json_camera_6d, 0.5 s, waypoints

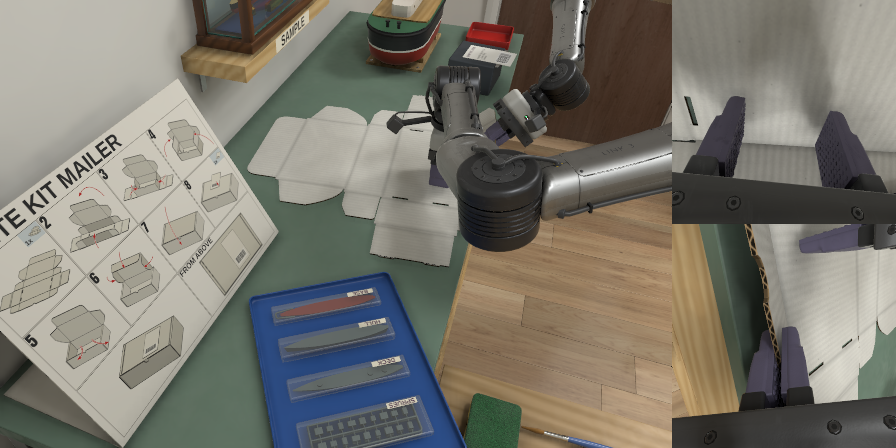R 306 -167 1113, -73 56 39, -68 -65 -35, 3. L 206 -104 1059, 0 75 66, 32 -63 71, 58. Base. Camera 1451, 0 -75 -66
{"right": {"position": [0.306, -0.167, 1.113], "rotation": [-0.052, 0.520, -0.853, -0.677, -0.646, -0.352], "gripper": 0.003}, "left": {"position": [0.206, -0.104, 1.059], "rotation": [-0.949, -0.210, 0.236, 0.316, -0.630, 0.709], "gripper": 0.058}, "base": [0.000, 0.000, 0.000]}

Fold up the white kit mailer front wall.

{"right": {"position": [0.299, -0.169, 1.105], "rotation": [-0.115, 0.484, -0.867, -0.811, -0.550, -0.200], "gripper": 0.003}, "left": {"position": [0.214, -0.119, 0.981], "rotation": [-0.948, -0.228, 0.220, 0.317, -0.632, 0.707], "gripper": 0.000}, "base": [0.000, 0.000, 0.000]}
